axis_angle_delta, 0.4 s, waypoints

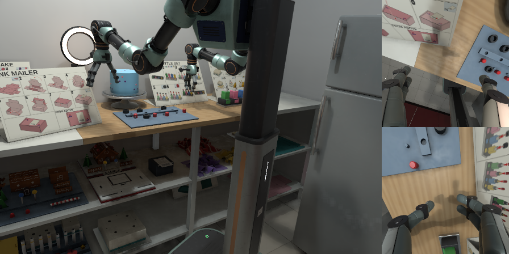R 522 -388 130, 0 -2 -100, 90 -43 1, 43, tips 0 -30 146, 12 30 147, -12 30 147. L 590 196 220, 0 0 -100, 0 -100 0, 126, tips 0 75 145, 12 -74 147, -12 -74 147. Base. Camera -520 997 466, 56 -76 -32, -79 -61 6

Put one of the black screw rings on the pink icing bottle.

right position: 4.0 9.3 -3.1; rotation: 0.01 0.00 1.00 30.0; gripper: 4.3; thumb: 0.0 0.0 0.0; index: 0.0 0.0 0.0; middle: 0.0 0.0 0.0
left position: 0.0 0.0 0.0; rotation: -0.97 0.18 -0.17 0.1
base: 0.0 0.0 0.0
